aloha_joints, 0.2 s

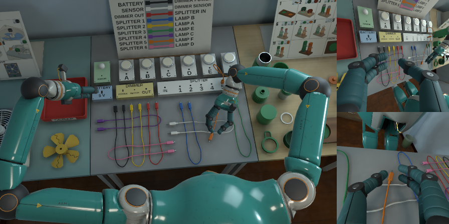R joints 116 53 -112 88 -20 78 121, 377 -84 59, -74 39 -55, 20 91 37, 21, tips 0 -19 145, 12 19 146, -12 19 147. L joints 88 114 -50 103 -47 71 -79, 480 366 276, 32 -47 -82, -16 -88 44, 21, tips 0 19 145, 12 -18 147, -12 -18 147. Torso joints 392. Base. Camera -16 144 1270, 37 -4 -93, -9 -100 0
[1.527, 1.993, -0.865, 1.800, -0.821, 1.232, -1.378, 0.16, 0.000, 0.019, 0.145, 0.012, -0.018, 0.147, -0.012, -0.018, 0.147, 2.025, 0.928, -1.951, 1.537, -0.357, 1.363, 2.106, 0.16, 0.000, -0.019, 0.145, 0.012, 0.019, 0.146, -0.012, 0.019, 0.147, 0.392, 0.000, 0.000, 0.000]

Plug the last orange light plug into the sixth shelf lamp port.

[1.527, 1.993, -0.866, 1.800, -0.820, 1.231, -1.379, 0.17, 0.000, 0.019, 0.145, 0.012, -0.018, 0.146, -0.012, -0.018, 0.146, 2.001, 0.911, -1.956, 1.524, -0.368, 1.347, 2.097, 0.17, 0.000, -0.019, 0.145, 0.012, 0.019, 0.146, -0.012, 0.019, 0.147, 0.392, 0.000, 0.000, 0.000]
